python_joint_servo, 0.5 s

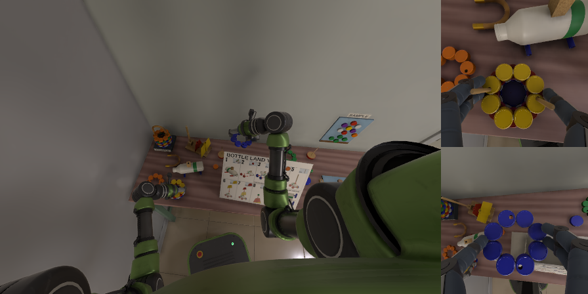R joints 15 4 130 47 -100 109, 522 -239 1175, 41 1 -91, -29 -95 -14, 84, tips 0 -50 145, 12 50 147, -12 51 146. L joints 2 -9 97 45 -83 52, 474 138 902, 45 -13 -88, -36 -93 -5, 90, tips 0 54 145, 12 -53 147, -12 -55 146. Torso joints 790. Base. Camera 101 -19 1783, 53 -15 -83, -27 -96 0
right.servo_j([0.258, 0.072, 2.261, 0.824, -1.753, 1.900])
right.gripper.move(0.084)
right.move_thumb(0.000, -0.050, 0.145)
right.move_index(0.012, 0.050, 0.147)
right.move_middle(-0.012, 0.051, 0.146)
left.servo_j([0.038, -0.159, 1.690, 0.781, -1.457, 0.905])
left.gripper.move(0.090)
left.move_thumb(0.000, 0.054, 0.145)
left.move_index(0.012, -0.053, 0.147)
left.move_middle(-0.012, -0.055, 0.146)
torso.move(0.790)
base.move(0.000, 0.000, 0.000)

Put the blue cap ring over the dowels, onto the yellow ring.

right.servo_j([0.219, 0.064, 2.275, 0.821, -1.763, 1.882])
right.gripper.move(0.069)
right.move_thumb(0.000, -0.040, 0.145)
right.move_index(0.012, 0.041, 0.147)
right.move_middle(-0.012, 0.040, 0.146)
left.servo_j([0.038, -0.165, 1.743, 0.778, -1.492, 0.939])
left.gripper.move(0.100)
left.move_thumb(0.000, 0.059, 0.145)
left.move_index(0.012, -0.059, 0.146)
left.move_middle(-0.012, -0.058, 0.146)
